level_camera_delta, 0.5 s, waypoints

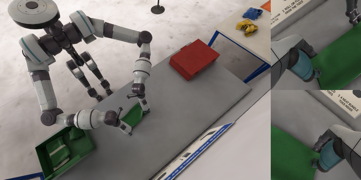R -149 1129 171, -4 99 11, 74 10 -67, 23, tips 22 37 153, 30 79 155, 6 81 154. L -11 1129 341, -9 99 5, -59 -10 80, 21, tips 21 -37 153, 30 -78 155, 6 -80 154. Base. Camera 1988, -6 90 42, 100 7 0

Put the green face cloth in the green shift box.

R514497486488500486526t500487500i500513499m500511500 L512497485485500489528t500514500i500485500m500488500 B500500500
